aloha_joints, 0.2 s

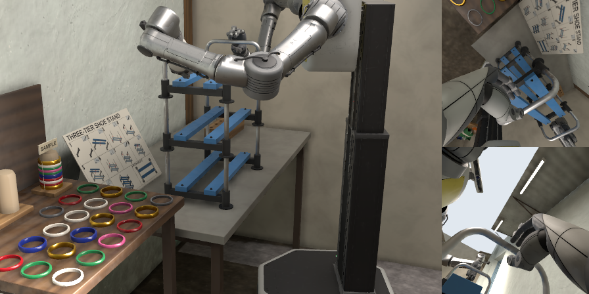R joints 55 88 -116 130 43 85 1, 385 -230 521, 27 96 0, 2 -1 100, 29, tips 15 28 134, 25 73 135, 7 74 135, -11 43 71. L joints 36 61 -20 90 -64 99 -74, 513 236 522, -30 -95 -12, 0 -12 99, 29, tips 15 -28 134, 26 -73 135, 7 -73 135, -11 -43 72. Torso joints 826. Base. Camera 294 2029 809, 6 -95 -31, -100 -6 0
[0.627, 1.064, -0.350, 1.578, -1.123, 1.736, -1.296, 0.28, 0.015, -0.028, 0.134, 0.026, -0.073, 0.135, 0.007, -0.073, 0.135, -0.011, -0.043, 0.072, 0.965, 1.544, -2.017, 2.277, 0.747, 1.486, 0.010, 0.28, 0.015, 0.028, 0.134, 0.025, 0.073, 0.135, 0.007, 0.074, 0.135, -0.011, 0.043, 0.071, 0.826, 0.000, 0.000, 0.000]

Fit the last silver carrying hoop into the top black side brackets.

[0.607, 1.090, -0.336, 1.530, -1.115, 1.766, -1.360, 0.28, 0.015, -0.028, 0.134, 0.026, -0.072, 0.135, 0.007, -0.073, 0.135, -0.011, -0.043, 0.072, 0.949, 1.581, -2.021, 2.254, 0.716, 1.528, 0.045, 0.29, 0.015, 0.028, 0.135, 0.025, 0.073, 0.135, 0.006, 0.074, 0.135, -0.011, 0.043, 0.071, 0.826, 0.000, 0.000, 0.000]
